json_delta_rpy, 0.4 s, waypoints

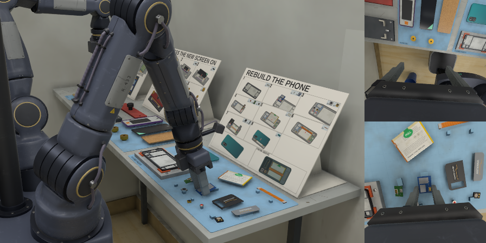R 417 -157 15, 25 -6 -97, -11 -99 3, 33. L 355 345 241, 0 0 -100, 0 -100 0, 110. Base. Camera -146 -949 515, 51 80 -31, 85 -53 0

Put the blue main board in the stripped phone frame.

{"right": {"position": {"x": -0.5, "y": 0.6, "z": 9.8}, "rotation": {"roll": -0.2, "pitch": 0.3, "yaw": 0.0}, "grip": 0.26}, "left": {"position": {"x": 0.0, "y": -0.1, "z": 0.0}, "rotation": {"roll": 0.0, "pitch": -0.1, "yaw": 0.0}}, "base": {"forward": 0.1, "left": 0.2, "turn_left": 0.0}}
